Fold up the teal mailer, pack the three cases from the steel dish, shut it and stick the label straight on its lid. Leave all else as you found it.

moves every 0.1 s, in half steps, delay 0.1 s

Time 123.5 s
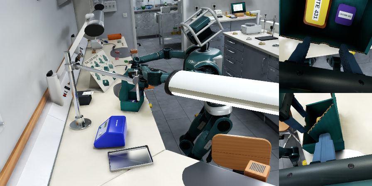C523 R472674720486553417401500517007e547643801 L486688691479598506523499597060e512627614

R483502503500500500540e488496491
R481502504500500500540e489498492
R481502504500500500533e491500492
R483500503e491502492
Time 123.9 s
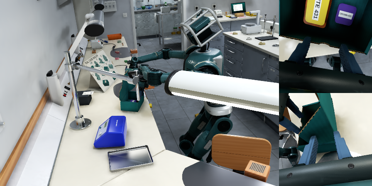C523 R469674720486553417401500517043e544643800 L486688691480598506523499597060e512628614

R485500501e491502492
R486500489e488498489
R487498475e481498484
R488496469e483496484
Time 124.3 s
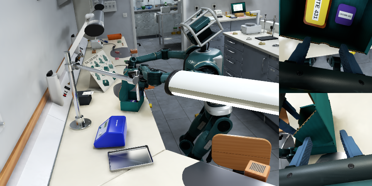C523 R466674718486553417401500516058e542643797 L486688691479598506523499597060e512628614

R490494469
R490492471
R489494475
R493496486
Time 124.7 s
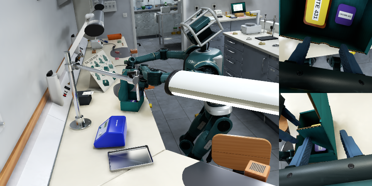C523 R464673712486553417401500516058e538642794 L486688691479598506523499597060e512627614

R497500495
hold
hold
R498500498498500498460
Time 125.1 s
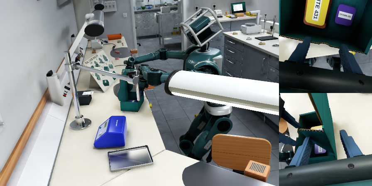C523 R464672712486553417401499516058e538642794 L486688691479598506523499597060e512627614

R497500495498500498460
R493500496500500500460
R489500502500500500460
R487500503500500500490
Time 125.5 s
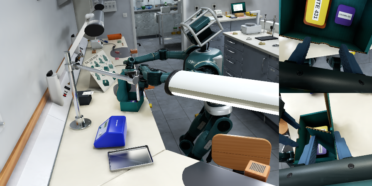C523 R463672711487553416401500516026e537642793 L486688691479598506522499597060e512627614

R487502503500502500490
R487502503500500500481
R489502502500500500500
R494502501
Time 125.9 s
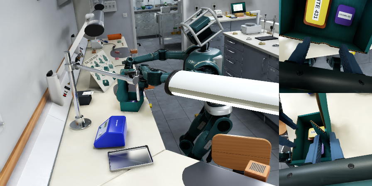C523 R461672712486553416401500516013e536642791 L486688691479598506522499597060e512627614

hold
hold
L502494498496500497460
L499474494500500498460
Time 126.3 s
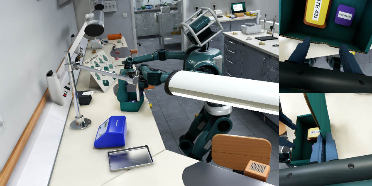C523 R460672712486553416401500517005e536642791 L486688690480598505522499597057e512627615

L483462466513500499460
L471460433525498497460e524498403
L464464417531498496461e536508387
L460466418531500496500e542516394
